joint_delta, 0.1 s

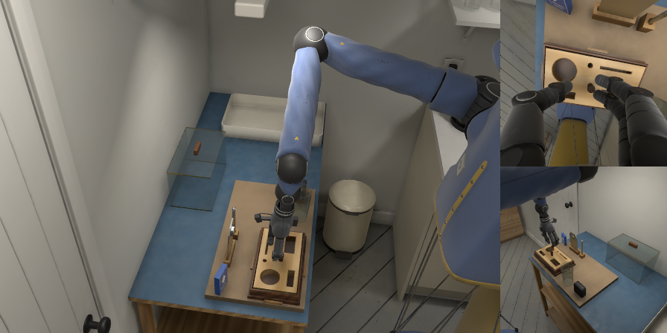R joints 102 14 -116 111 -65 -2 -92, 660 46 155, 9 0 -100, 13 -99 2, 38, tips 0 -31 177, 15 29 178, -15 29 178. Torso joints 807. Base. Camera 577 1145 1463, 12 -75 -66, -99 -17 2

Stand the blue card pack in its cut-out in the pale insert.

R503479501492492463545541t500479500i500521500m500521500
